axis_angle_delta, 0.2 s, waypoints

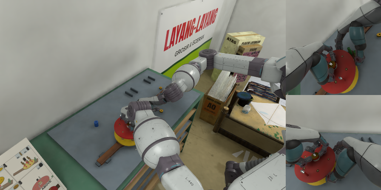R 760 126 916, 14 54 -83, 94 -34 -6, 98, tips 20 -2 153, 33 118 154, 9 115 154. L 782 205 925, 0 0 -100, -83 56 0, 8, tips 14 -37 134, 37 -76 135, 9 -55 93. Base. Camera 499 808 1677, 27 -73 -63, -92 -39 7

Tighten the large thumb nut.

right position: 0.0 0.1 0.0; rotation: 0.11 -0.15 0.98 0.1; gripper: 9.6; thumb: 0.2 0.1 0.0; index: 0.1 -0.2 0.0; middle: 0.0 0.0 0.0
left position: 0.0 0.0 0.0; rotation: -0.05 0.14 -0.99 0.2; gripper: 0.0; thumb: -0.2 -1.0 -0.2; index: 0.0 0.8 -0.2; middle: 0.0 0.0 0.0
base: 0.0 0.0 0.0
